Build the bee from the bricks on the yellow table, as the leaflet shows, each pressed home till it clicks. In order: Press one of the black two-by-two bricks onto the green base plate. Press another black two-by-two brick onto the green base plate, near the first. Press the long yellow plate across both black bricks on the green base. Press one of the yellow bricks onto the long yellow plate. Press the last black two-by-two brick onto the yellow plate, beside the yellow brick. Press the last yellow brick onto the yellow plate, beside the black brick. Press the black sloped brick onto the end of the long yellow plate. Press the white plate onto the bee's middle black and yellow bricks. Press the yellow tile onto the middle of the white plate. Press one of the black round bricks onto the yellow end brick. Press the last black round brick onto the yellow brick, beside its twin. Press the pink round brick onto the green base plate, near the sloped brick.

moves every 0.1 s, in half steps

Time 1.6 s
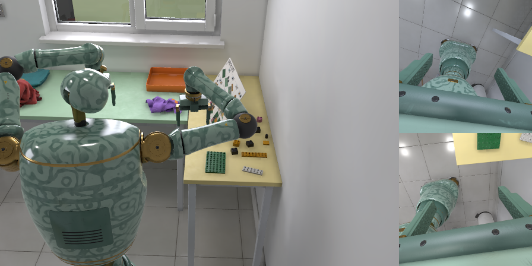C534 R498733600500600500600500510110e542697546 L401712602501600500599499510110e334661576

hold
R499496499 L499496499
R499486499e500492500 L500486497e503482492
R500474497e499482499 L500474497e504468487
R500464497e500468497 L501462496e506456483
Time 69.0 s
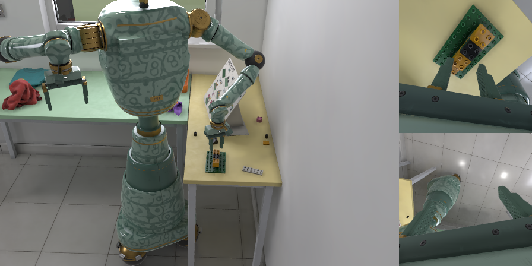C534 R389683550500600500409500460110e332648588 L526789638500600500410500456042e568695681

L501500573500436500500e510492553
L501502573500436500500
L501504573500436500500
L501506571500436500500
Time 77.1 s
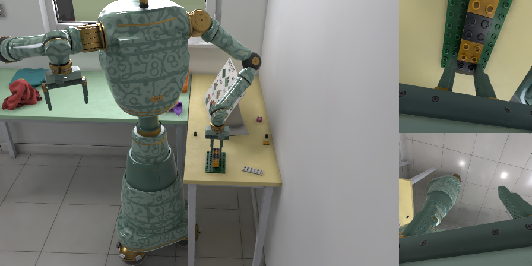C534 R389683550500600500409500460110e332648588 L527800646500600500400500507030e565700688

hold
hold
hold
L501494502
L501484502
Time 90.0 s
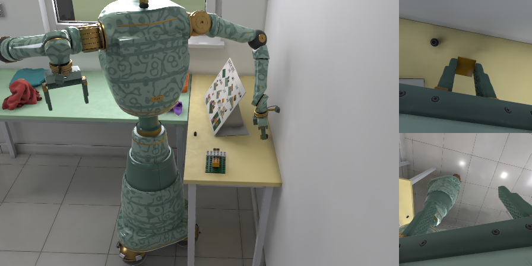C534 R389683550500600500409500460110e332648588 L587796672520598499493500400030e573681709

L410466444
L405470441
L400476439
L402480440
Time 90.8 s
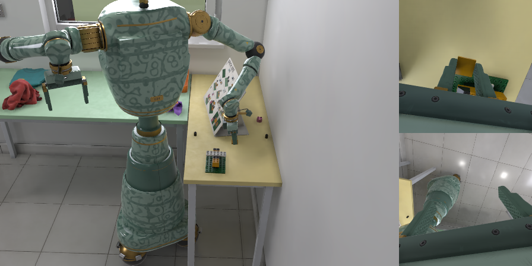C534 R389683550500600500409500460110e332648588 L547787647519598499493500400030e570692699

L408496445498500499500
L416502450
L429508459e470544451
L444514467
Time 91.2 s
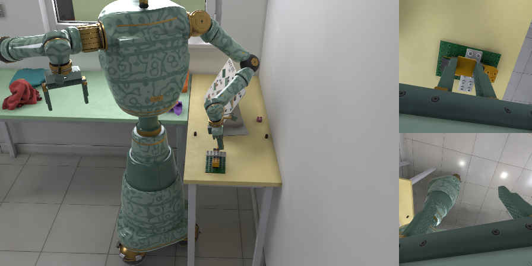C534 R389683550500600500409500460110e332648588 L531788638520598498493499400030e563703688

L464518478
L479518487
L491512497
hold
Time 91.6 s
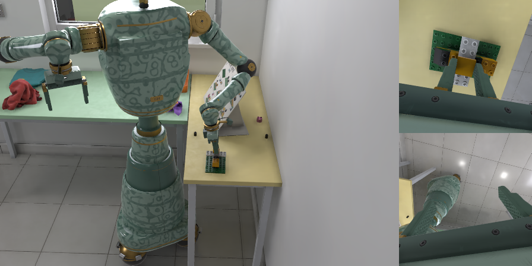C534 R389683550500600500409500460110e332648588 L527791635520598498493499400030e560707684

hold
hold
L502502499
L504504499
L501506498
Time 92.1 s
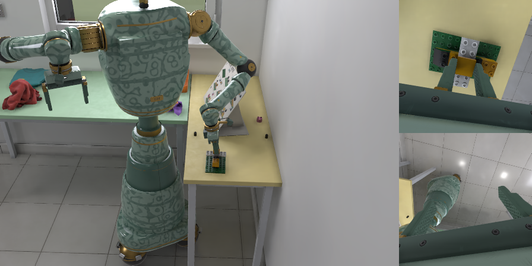C534 R389683550500600500409500460110e332648588 L528792635520598498493499400030e560707684

L500506500
hold
L501504502
L500506500
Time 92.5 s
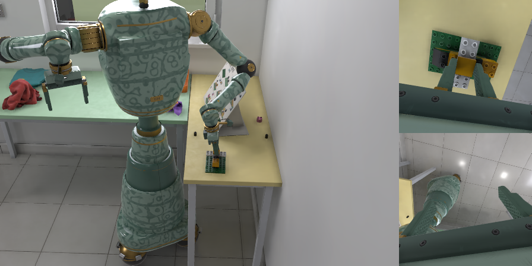C534 R389683550500600500409500460110e332648588 L527793635520598498493499400030e559708684

L500508500
L500510500
L500514500
L502516499
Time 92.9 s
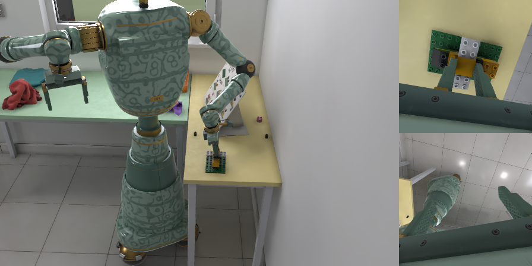C534 R389683550500600500409500460110e332648588 L527794635520598498493500400030e559708684

L502518499
hold
hold
L500508500
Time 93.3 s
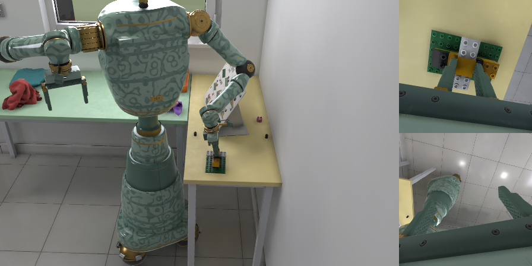C534 R389683550500600500409500460110e332648588 L528794635520598498493499400030e559709684

L500502500
L500500500
hold
hold
L500500500501500502512
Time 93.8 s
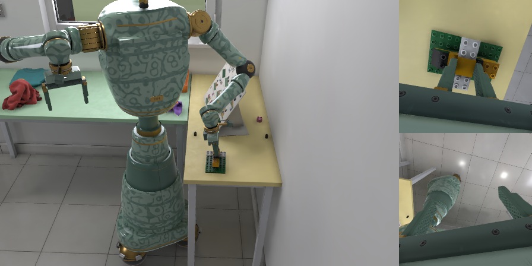C534 R389683550500600500409500460110e332648588 L528794635520598498493499400030e559709684

hold
hold
hold
L500492500
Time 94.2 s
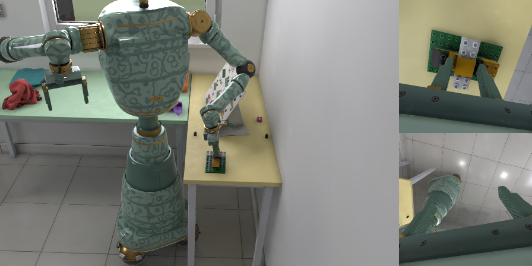C534 R389683550500600500409500460110e332648588 L528794635519598498493500400042e559708684

L502482501
L513474509499496498500
L530472524499492498500
L550474539499488496485
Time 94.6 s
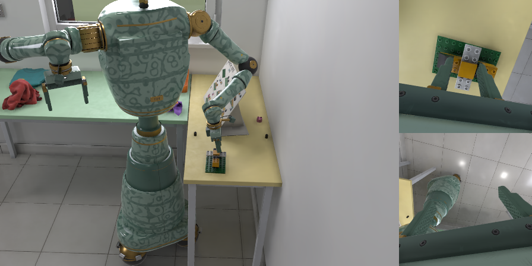C534 R389683550500600500409500460110e332648588 L530790637520598499496499400042e562705687

L569482554501486496500
L579488561501484496500e534446550
L585494566501482496500e532442551
L588496567501482496500
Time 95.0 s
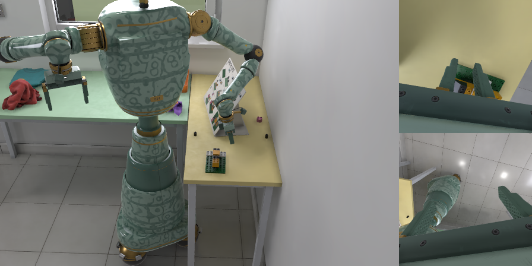C534 R389683550500600500409500460110e332648588 L548787650524597501509499400027e568695697

L588500569502482493500
L588502567502482493500
L586506568501482496500
L586508568501482496500
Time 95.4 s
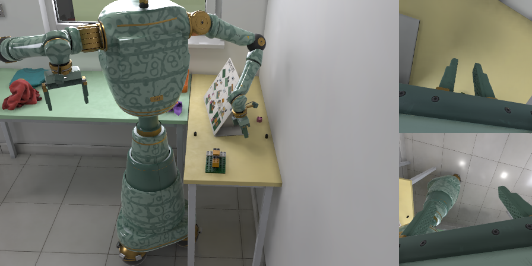C534 R389683550500600500409500460110e332648588 L566788664527596505522500402027e572685707

L586510568503482495500
L585510566503482495500
L585514566503484495500
L580516563503484495500
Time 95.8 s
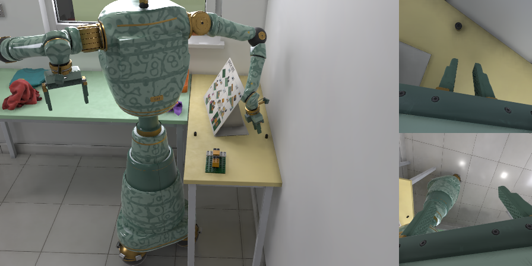C534 R389683550500600500409500460110e332648588 L584790678529595511533500406027e572679711

L572518557501486496500
L559520549501486496500
L548522540501488496500
L533522527501492498500
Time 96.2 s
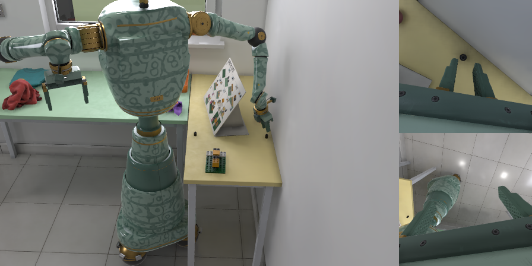C534 R389683550500600500409500460110e332648588 L595794687530594514541500409027e572679712

L520520517501494498500
L509516508
L503508503
hold
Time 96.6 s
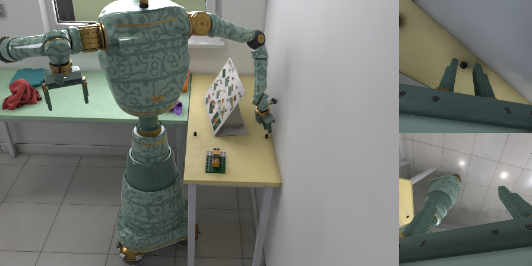C534 R389683550500600500409500460110e332648588 L598798689531594515544500410027e571682711

hold
hold
L500514500
L500528500e497524482
L498536501
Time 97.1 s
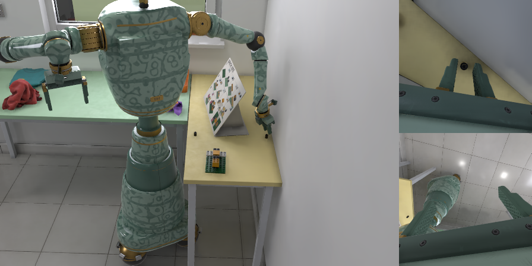C534 R389683550500600500409500460110e332648588 L598801689531594515544500410027e571684710

L500534500
L499528502
L500520500500500500472
L500510500
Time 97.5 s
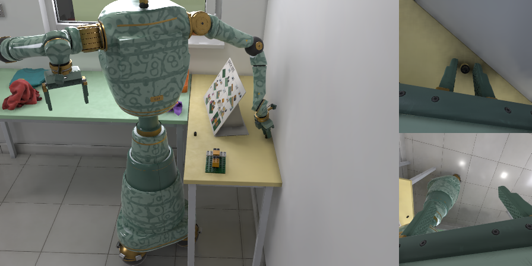C534 R389683550500600500409500460110e332648588 L598806689531594515544500410019e569689707

hold
hold
hold
L497492497500506500500
L493480492500512500500
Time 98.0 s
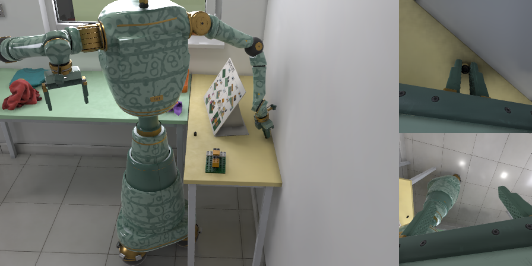C534 R389683550500600500409500460110e332648588 L597806689531594515543500410014e569689708

L483468480500524500500
L469462466500536500500
L453462449500548500500
L441464437500554500500
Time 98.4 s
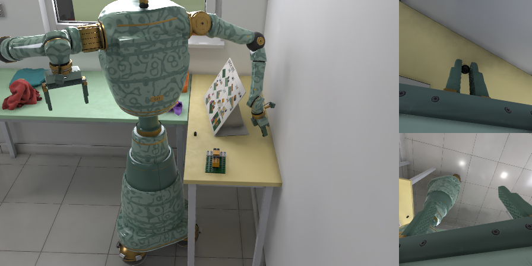C534 R389683550500600500409500460110e332648588 L591799682534594507520500402014e571684710

L434468428498560501500
L431472425499562502500
L429474424501562502500
L426476422500562500500
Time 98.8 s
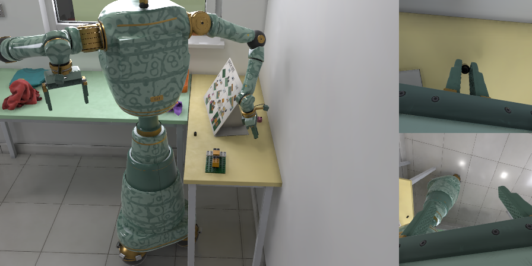C534 R389683550500600500409500460110e332648588 L577793667533594492476500403014e572682710

L424480423498562501500
L424482423498562501500
L425484425500562500500e501516470
L422486423500562500500
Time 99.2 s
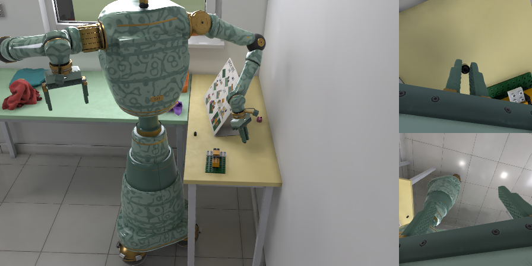C534 R389683550500600500409500460110e332648588 L562789651527594478436500423014e571686706

L422488423501562502500
L421490426501562502500
L421492426498562501500
L421494428498560501500
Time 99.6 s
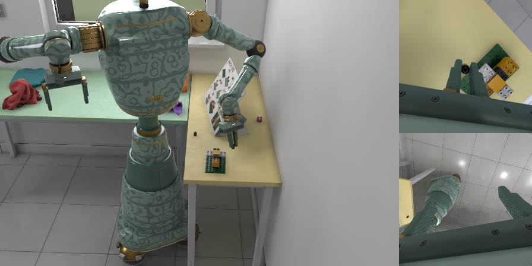C534 R389683550500600500409500460110e332648588 L545787636515594469409500458014e571691698

L426498430500558500500
L435504438501552502500e492518440
L446510452501544502500e492514446
L457514463500534500500e490512455
